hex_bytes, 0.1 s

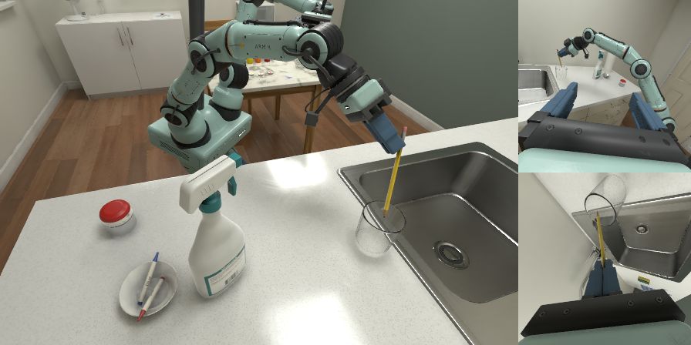R 250 277 396, 63 63 -44, 4 54 84, 6. L 158 205 905, -36 7 -93, -93 -8 35, 94. Camera 487, 1 66 75, 100 -1 0

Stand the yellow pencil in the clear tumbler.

886850882800800800FFF800800800800800800000
